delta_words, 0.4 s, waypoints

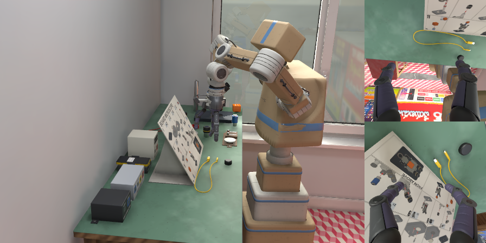R 109 646 1750, -22 96 -16, 60 0 -80, 90, tips 0 -55 146, 0 51 147. L 135 545 1468, 0 100 0, 0 0 100, 126, tips 0 75 146, 0 -74 147. Base. Camera 785, 0 33 95, 100 -1 0

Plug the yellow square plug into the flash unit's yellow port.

R right 22 down 47 near 28 tipnear 8 ccw 24 tipleft 7 close 27t500511500i500481500 L right 0 tipaway 0 B500500500
